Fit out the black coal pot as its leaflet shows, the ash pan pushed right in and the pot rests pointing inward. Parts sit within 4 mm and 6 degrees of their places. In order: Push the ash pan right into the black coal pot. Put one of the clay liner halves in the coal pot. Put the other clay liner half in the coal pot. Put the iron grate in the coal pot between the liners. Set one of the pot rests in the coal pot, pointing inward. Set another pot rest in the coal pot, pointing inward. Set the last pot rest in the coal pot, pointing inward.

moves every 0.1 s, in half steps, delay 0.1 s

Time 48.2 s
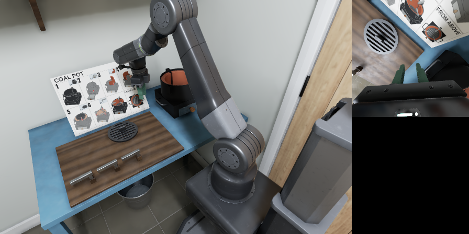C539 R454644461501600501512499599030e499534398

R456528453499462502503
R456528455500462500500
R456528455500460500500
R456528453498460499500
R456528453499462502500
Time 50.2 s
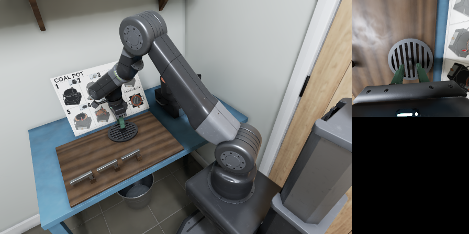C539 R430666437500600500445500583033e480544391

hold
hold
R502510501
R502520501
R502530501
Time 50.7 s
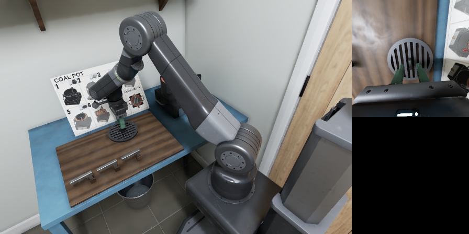C539 R430668437500600500445500583033e479545392

R503530499
R503524499
R500514500
hold
R503500499
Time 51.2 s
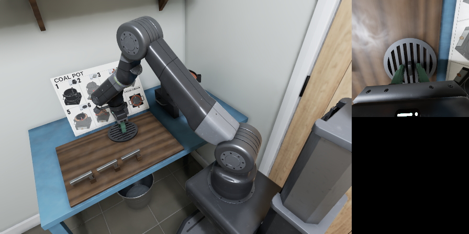C539 R430674437500600500445500583033e476548393

R503498499500500500467
hold
hold
hold
hold
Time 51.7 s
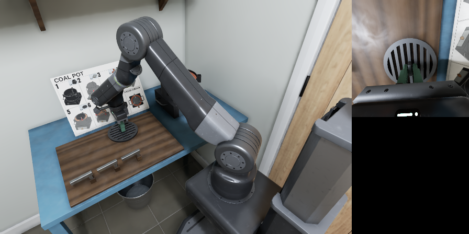C539 R430674437500600500445500583009e476548393

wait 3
R504480501
R509458505
R525436520
R545424537
R557422551
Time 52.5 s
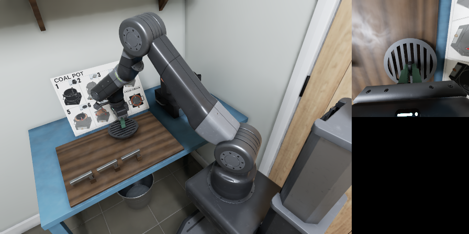C539 R433665440500600500445500583009e483542393

R562424555
R562428555
R562428555
R564428556
R564428556
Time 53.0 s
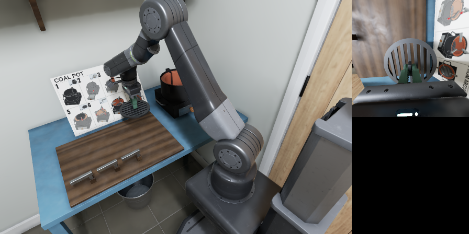C539 R449646455500600500445500583009e498533396

R564430556
R564430556
R567438559
R571450562
R576466566
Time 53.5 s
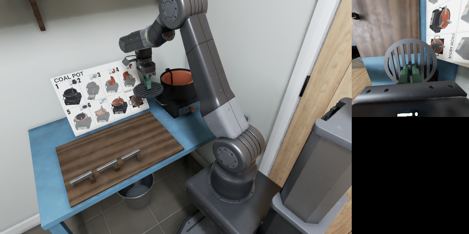C539 R467629471500600500445500583009e509529399

R579478569
R580486571
R581490569
R579492569
R576492566
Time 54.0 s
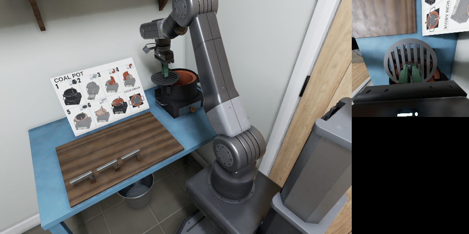C539 R488626490500600500445500583009e517532410

R564496556
R550502541
R529510522
R510514507
R501508498
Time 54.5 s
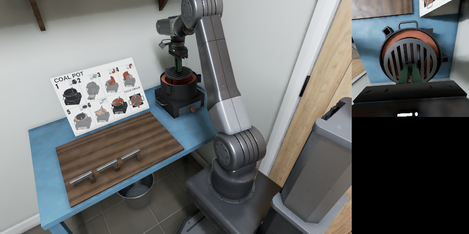C539 R502628502500600500445500583009e520536417

hold
hold
hold
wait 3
R497494495
hold
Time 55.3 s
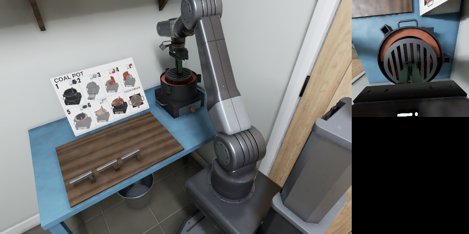C539 R502629502500600500445500583009e520536417

hold
hold
R501508498
R501518498
R499522497
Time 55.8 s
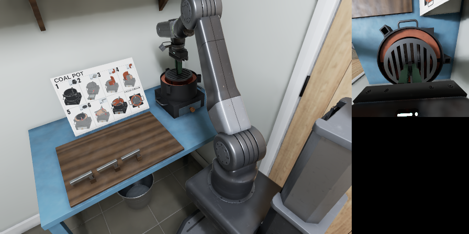C539 R501630501500600500445500583009e520536417

R499520497
R501520498
R501518496
R501518496
R499520497
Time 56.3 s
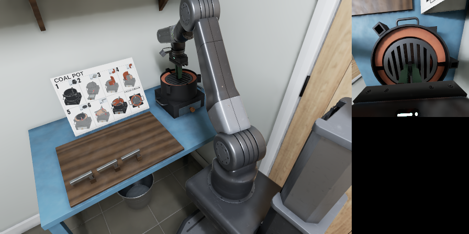C539 R501638501500600500445500583009e519539419

R501522498
R501524498
R501534498
R499546497
R499550497
